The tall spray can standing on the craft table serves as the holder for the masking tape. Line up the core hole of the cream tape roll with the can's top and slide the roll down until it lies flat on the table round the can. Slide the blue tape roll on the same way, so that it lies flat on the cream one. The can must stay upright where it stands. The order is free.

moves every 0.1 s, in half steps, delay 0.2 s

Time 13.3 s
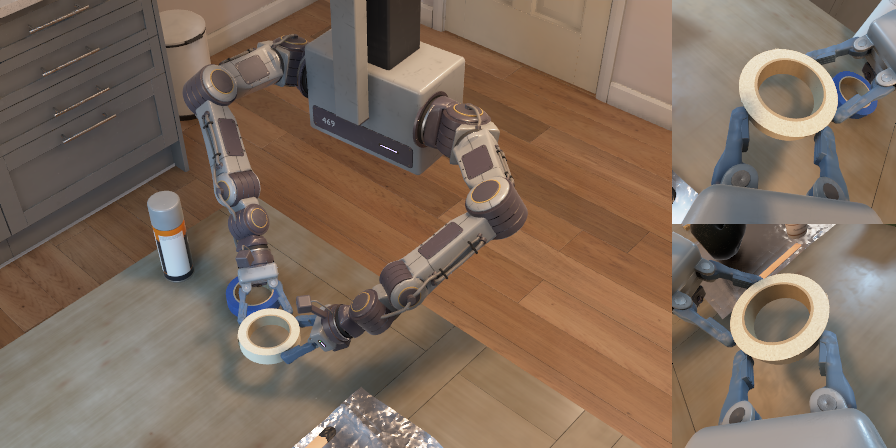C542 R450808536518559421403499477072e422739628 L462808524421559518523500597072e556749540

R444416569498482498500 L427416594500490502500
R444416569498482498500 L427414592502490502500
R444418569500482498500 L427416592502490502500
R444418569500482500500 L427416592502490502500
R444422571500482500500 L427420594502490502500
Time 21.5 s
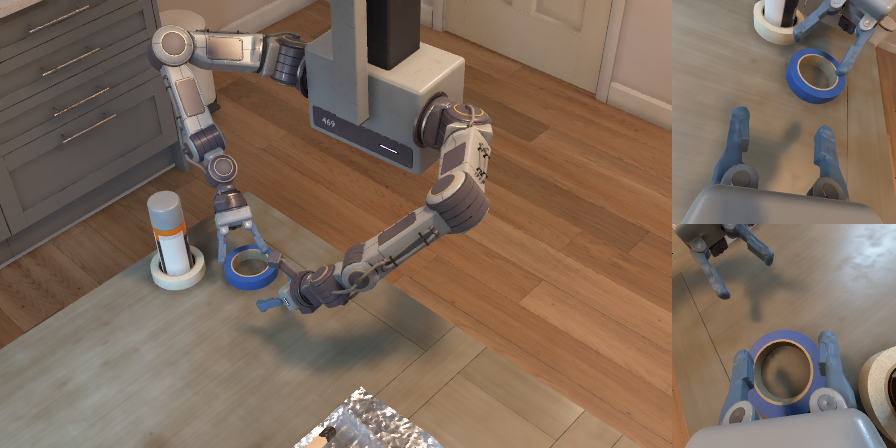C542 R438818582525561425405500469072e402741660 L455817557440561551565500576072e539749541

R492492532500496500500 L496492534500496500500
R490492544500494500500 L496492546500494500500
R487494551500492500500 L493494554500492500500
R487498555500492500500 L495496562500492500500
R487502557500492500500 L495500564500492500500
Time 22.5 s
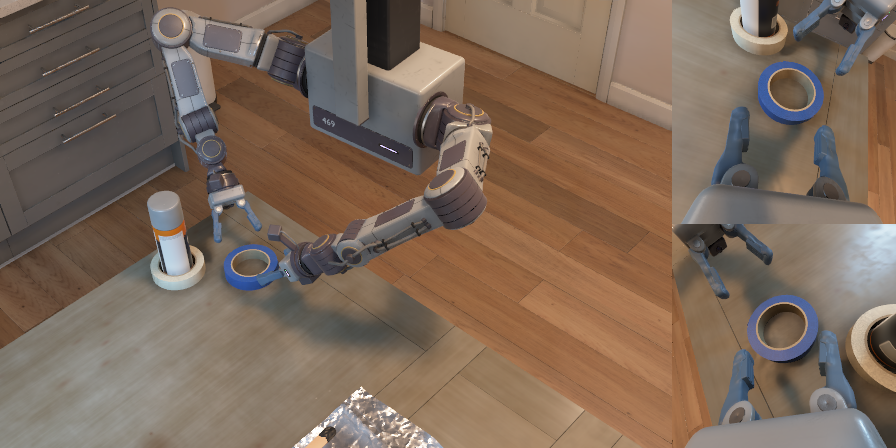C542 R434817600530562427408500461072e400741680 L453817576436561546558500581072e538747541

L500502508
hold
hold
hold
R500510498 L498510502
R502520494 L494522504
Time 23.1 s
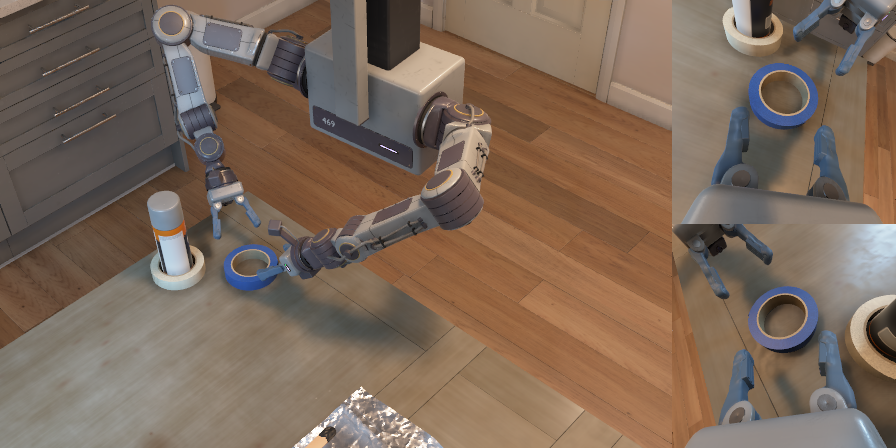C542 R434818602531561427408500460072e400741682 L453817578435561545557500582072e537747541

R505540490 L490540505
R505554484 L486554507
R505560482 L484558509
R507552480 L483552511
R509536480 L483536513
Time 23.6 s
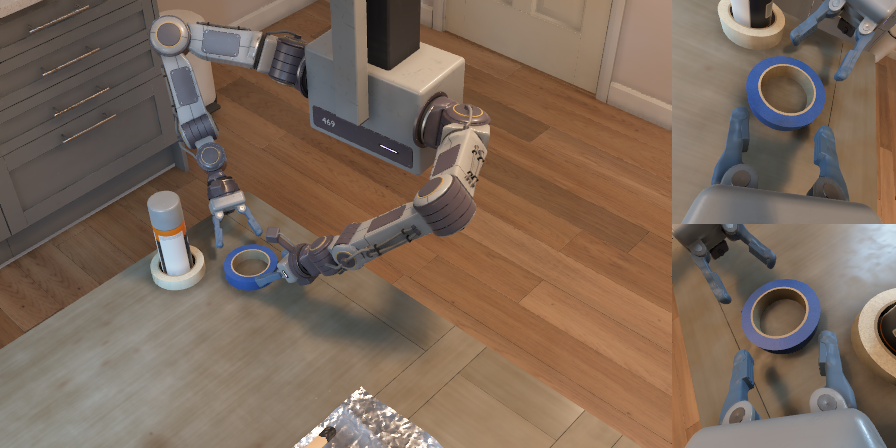C542 R434825599531562428408500460072e399746676 L451825579435561546557500582072e532753542

R511522481 L483522513
R511510483 L485510513
R509504486 L487504511
R509502486 L489502513
hold
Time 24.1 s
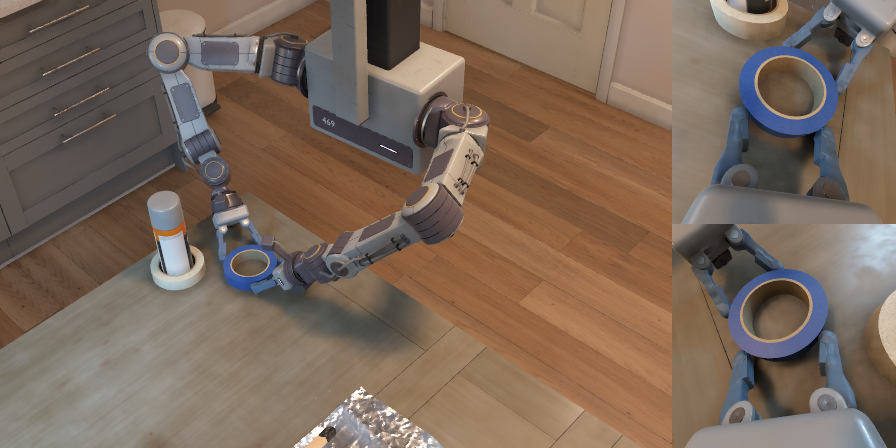C542 R435830597531562427408499461072e398750670 L448830581435561545557500582072e529756542

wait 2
R509498488 L491498514
R509492488 L491492514
R509480488 L491480514
R509466490 L491466514
R504450492 L487450517502502500500
R498434496498496498500 L483434521502500500500
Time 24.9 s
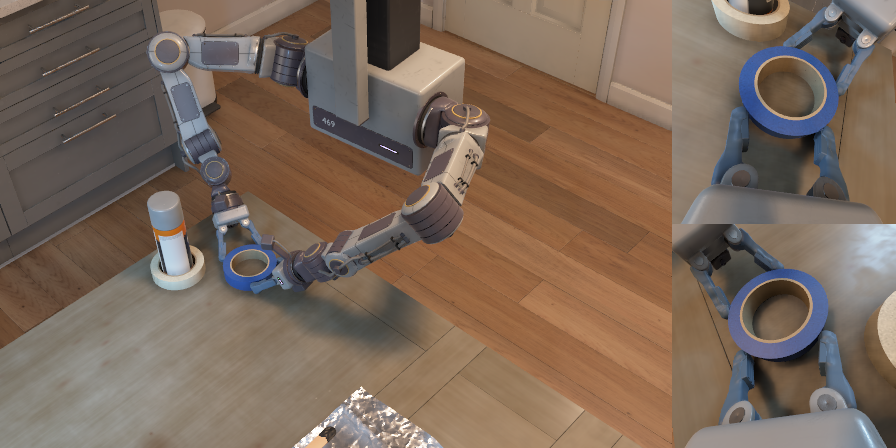C542 R435828596530562428408499461072e398748671 L448828581435562544556500583072e529754542

R490416501498494498500 L475416527502498500500
R482400505498492500500 L466400532502496500500
R475386511498490500500 L460386538502496502500
R471378513498490500500 L456378540502494502500
R471374515498490498500 L456374542502494502500
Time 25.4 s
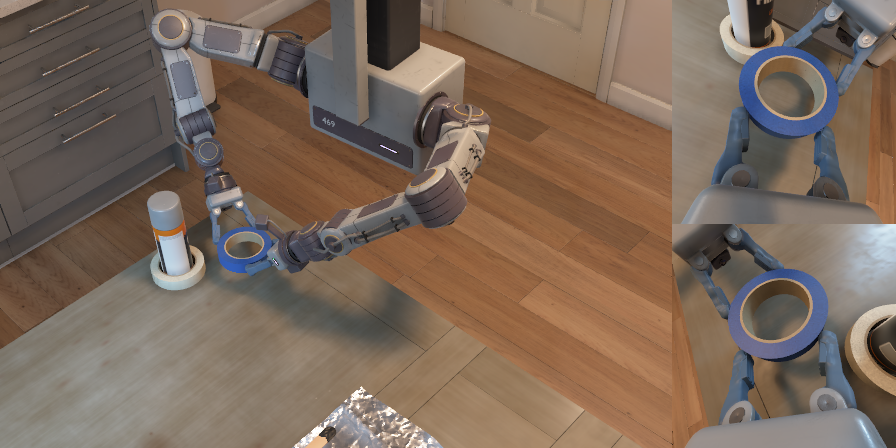C542 R433816598532562428409500459072e400740679 L446816582435562543555500584072e530746543

R471374515498490498500 L456372542502494502500
R469374516498490498500 L454374542502496502500
R467378514498490500500 L450378541502496502500
R458392508498490500500 L442392533502494500500
R448412497498488500500 L431412522502494502500
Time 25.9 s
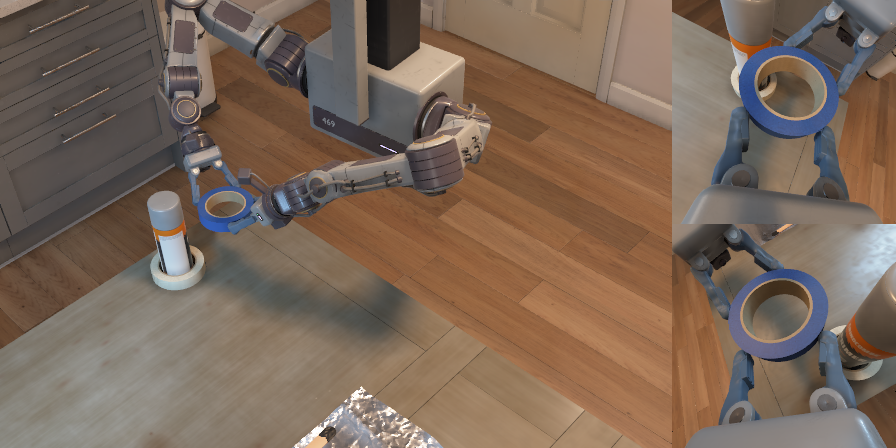C542 R424789603537562431412500453072e410730699 L438789588432562538549501587072e529729550

R431444480498488500500 L413442508502494502500
R416472468500488500500 L400470495502492502500
R408494457500488500500 L393490484502492502500
R410506453498488500500 L393502480502492502500
R430512460498490500500 L411506485
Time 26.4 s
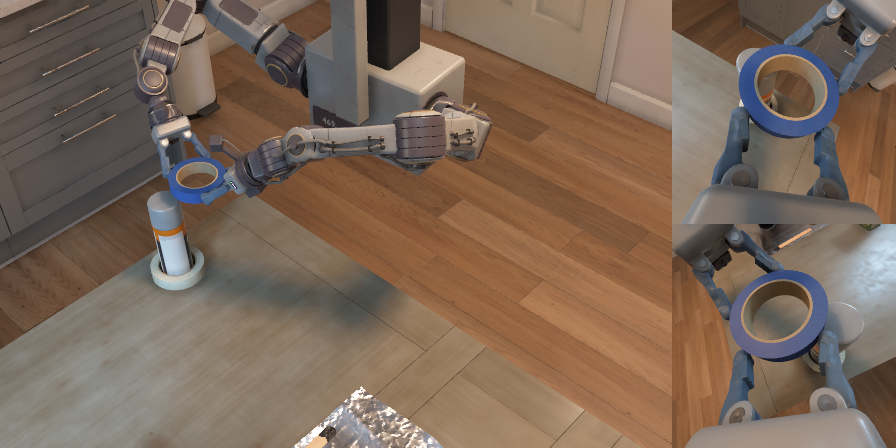C542 R409775602541562433415500448072e410726695 L424775588430563534543500590072e519726557

R454512468498492502500 L434506493502496504500
R479508479 L458504502
hold
L483500511502502502500
L489498511
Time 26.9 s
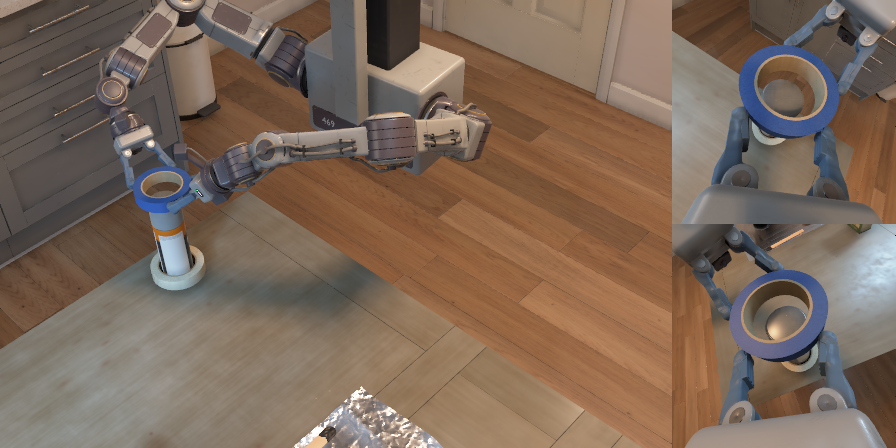C542 R396776597544562435417501444072e407728686 L412777584428562530539500592072e511729561

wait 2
R512506491 L491502514
R512512493 L491510514
R512524493 L491520514
R512534493 L491530514
R512546493 L491544514
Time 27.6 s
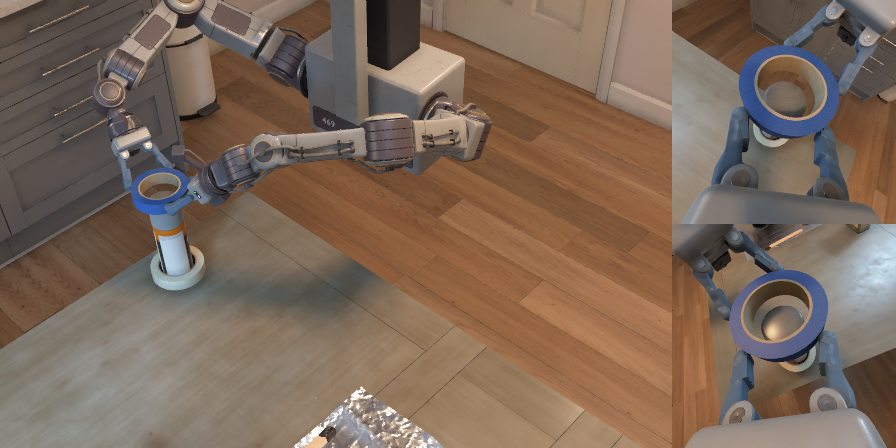C542 R395777597544562435417500444072e406728685 L411778584428562530539501592072e510730561

R512558493 L491556514
R512576493 L491574514
R512594493 L491590514
R512608493 L491604514
R512614493 L491610514
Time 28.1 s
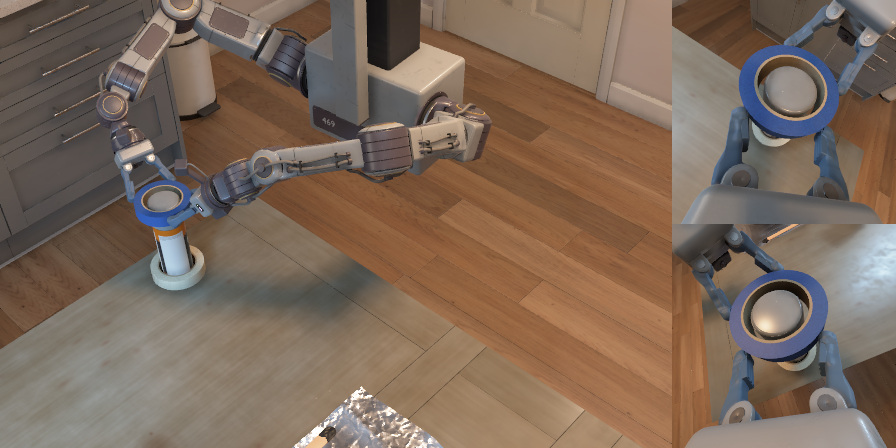C542 R395788597544562435417500444072e404732683 L411788584428562530539500592072e508736559

R514618493 L491614514
R514618493 L493614514
R514610493 L493608516
R512598493 L493596514
R512576493 L493572514
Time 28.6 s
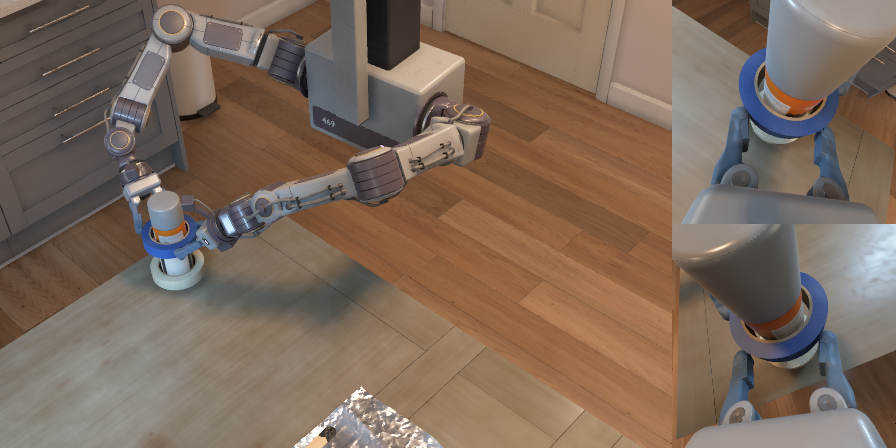C542 R395808597544562435417500444072e400740678 L411809584428562530539500592072e505747558

R508554494 L495550512
R502530500 L502526506
R494514508 L510512499
R487504513 L518504493
R483500519 L525502489
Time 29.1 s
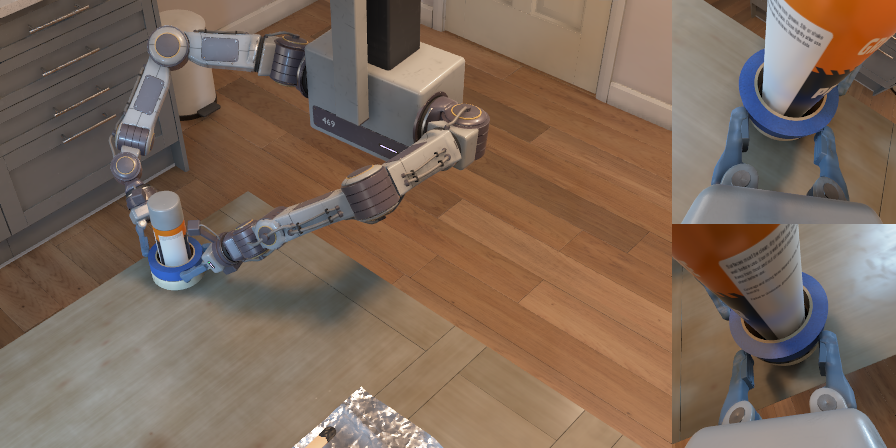C542 R395823597545562435417500443072e398749674 L411823584427562530539500592072e503757558

R487500517
L510498495
L504498498
hold
hold
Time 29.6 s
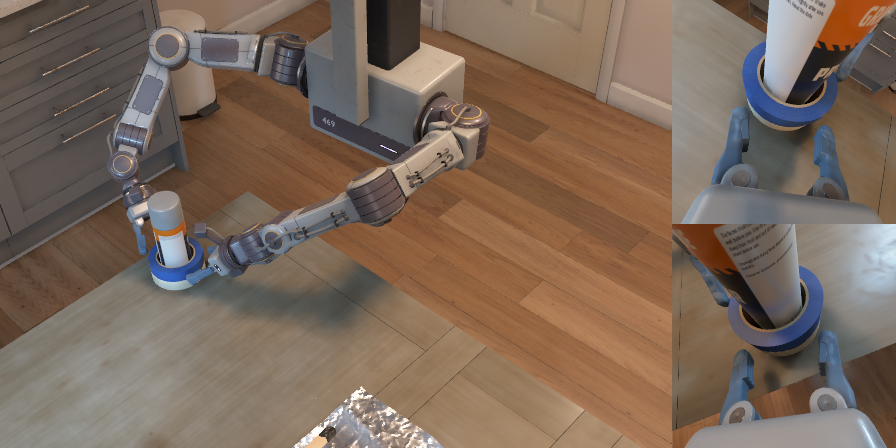C542 R393823600545562435418499443072e398749675 L414823583428561531540500592072e505756556

hold
R498494502 L502496498
R496488506 L506488496
R493476514 L514476495
R491464522 L522464495
R494448536 L536450502
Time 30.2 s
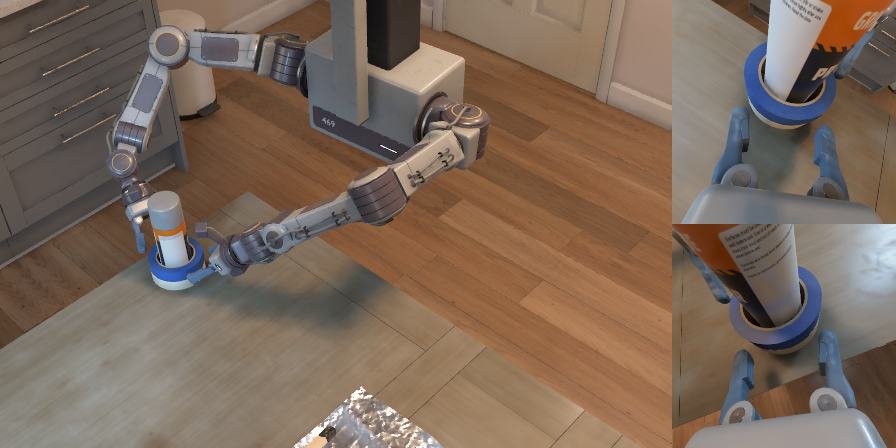C542 R393822601545562435418500443072e398749676 L415822583428561531540500592072e505756556

R499436552 L550436511
R510422571 L567422523
R518414585 L580414534
R524412587e545444594 L584412538
R526420581500498498500e550450585 L580418538
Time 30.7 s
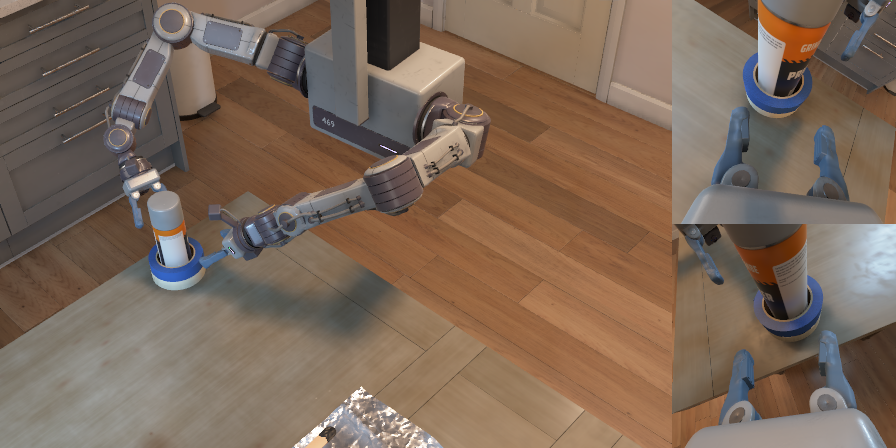C542 R392809612544562435418499443072e402739690 L426809585427561531539500592072e515743551

R521436565e543458560 L563436529
R516454547e534468538 L543454522
R509474528 L525474513
hold
hold
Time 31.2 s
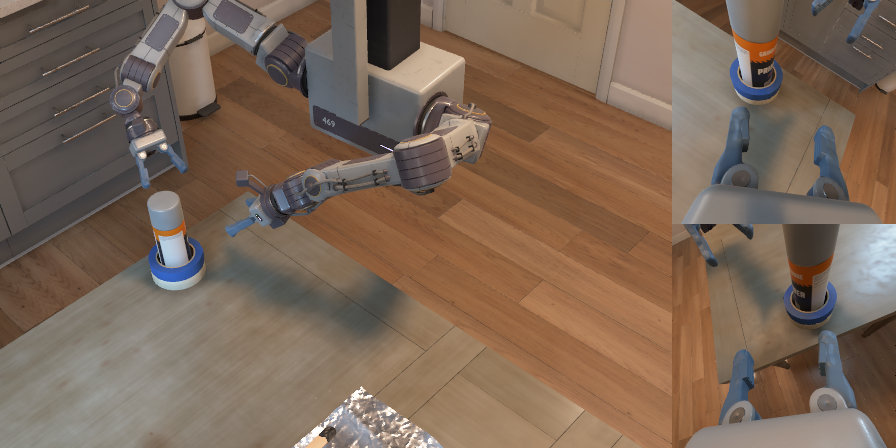C542 R396797624544562435418499443072e409732701 L437797590427561531540500592072e525734550

hold
hold
hold
hold
hold
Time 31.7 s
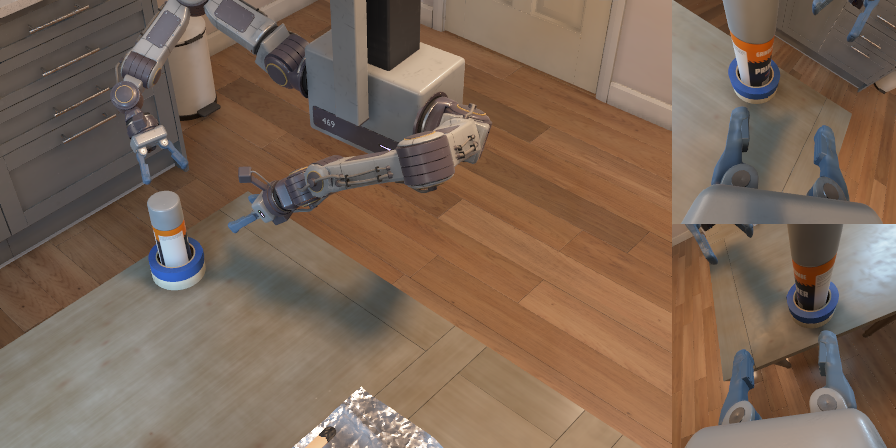C542 R396796625545562435418500443072e411731702 L438796591428561532540500592072e526732550

hold
hold
hold
hold
hold
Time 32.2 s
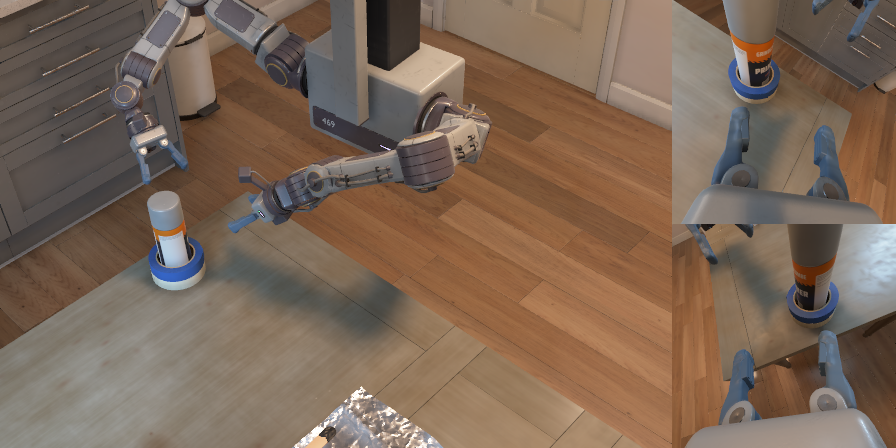C542 R396796625545562435418500443072e411731702 L438796591428561532540500592072e526732550

done
